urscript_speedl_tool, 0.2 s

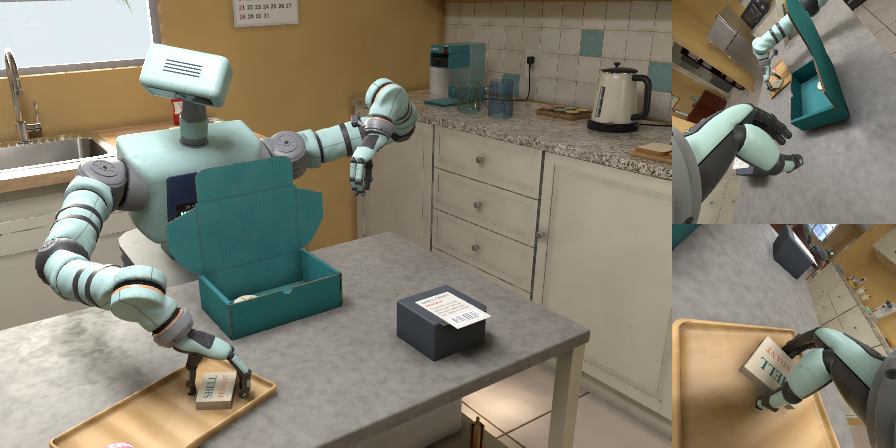R -205 588 860, 1 100 0, 100 -1 -1, 68, tips 13 -1 105, 18 79 106, 3 79 105. L 47 398 1313, 0 100 0, 47 0 88, 26, tips 13 -20 104, 18 -58 105, 3 -58 105. Base. Camera 605, -1 34 94, 100 3 0

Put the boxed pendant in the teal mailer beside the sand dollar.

speedl(in_tool([0.000, 0.000, 0.000, 0.00, 0.00, 0.00]), a=5) # right
rq_move(66) # right
set_thumb([0.000, 0.025, 0.000]) # right
set_index([0.000, -0.020, 0.000]) # right
set_middle([-0.001, -0.027, -0.001]) # right
speedl(in_tool([0.000, 0.000, 0.000, 0.00, 0.00, 0.00]), a=5) # left
rq_move(173) # left
set_thumb([0.000, 0.000, 0.000]) # left
set_index([0.000, 0.000, 0.000]) # left
set_middle([0.000, 0.000, 0.000]) # left
set_base([0.000, 0.000, 0.00])
